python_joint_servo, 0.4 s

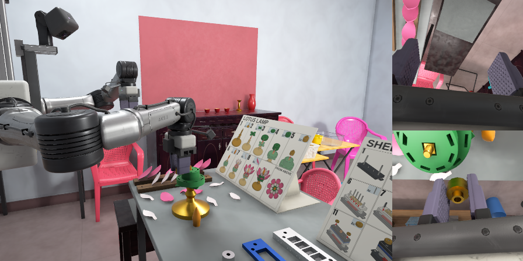R joints 91 81 -87 109 92 -95 -152, 432 -474 940, -1 0 -100, -1 -100 0, 27. L joints 92 10 -64 98 96 -115 89, 448 -18 1077, 0 0 -100, 0 100 0, 94. Torso joints 224. Base. Camera 66 -1083 1178, 56 81 -17, 82 -57 0
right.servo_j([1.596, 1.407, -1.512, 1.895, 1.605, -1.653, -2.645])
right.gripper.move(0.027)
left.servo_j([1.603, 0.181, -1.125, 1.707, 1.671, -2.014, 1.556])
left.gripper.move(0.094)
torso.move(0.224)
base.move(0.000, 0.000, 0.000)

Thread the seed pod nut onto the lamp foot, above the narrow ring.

right.servo_j([1.667, 1.264, -1.555, 1.759, 1.625, -1.677, -2.727])
right.gripper.move(0.000)
left.servo_j([1.603, 0.181, -1.124, 1.707, 1.672, -2.014, 1.557])
